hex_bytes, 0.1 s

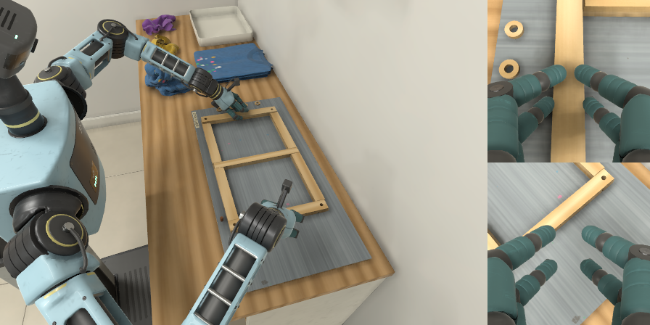R 97 640 391, 28 78 57, 90 0 -44, 23, tips 19 -19 131, 19 19 131, -19 19 131, -19 -20 131. L -3 753 944, 65 74 18, 26 0 -97, 6, tips 19 13 128, 19 -10 127, -19 -21 131, -19 22 131. Base. Camera 798, 0 75 66, 100 -1 0

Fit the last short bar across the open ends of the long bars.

800800800800800800CB1800800800800800800800800800800800800800800800800800800FFF80081D8138007CA81C8007DC81D80082481C800800800
